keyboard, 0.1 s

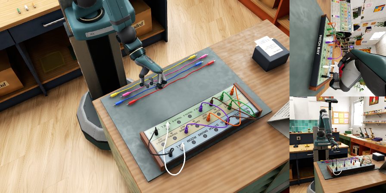R -44 962 718, -12 77 -63, 95 -10 -30, 13, tips 17 27 106, 17 67 108, 6 43 74. Base. Camera 1147, -6 81 58, 100 7 0

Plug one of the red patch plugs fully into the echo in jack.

> d19 w23 i4 e1 l3
